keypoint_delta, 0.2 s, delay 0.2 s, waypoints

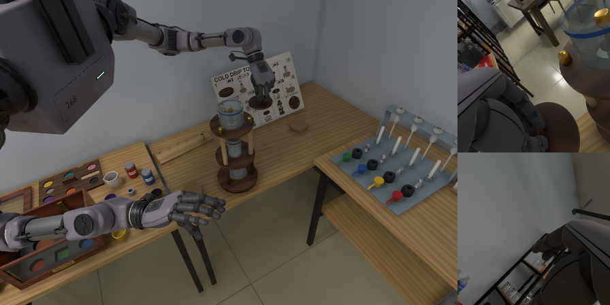R -96 521 331, 83 49 -25, 53 -84 9, 96, tips 15 -12 123, 26 105 124, 5 106 125, -16 106 122, -40 102 103. L 66 587 915, 0 100 0, -38 0 93, 7, tips 15 -36 124, 21 -58 125, 5 -58 124, -12 -42 56, -28 -39 51. Base. Camera 925, -7 69 72, 100 10 0

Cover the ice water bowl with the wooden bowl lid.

R500499500498500500499501498 L470420460508500495492500505t502482493i499510496m500509496r500500500l500500500 B500500500
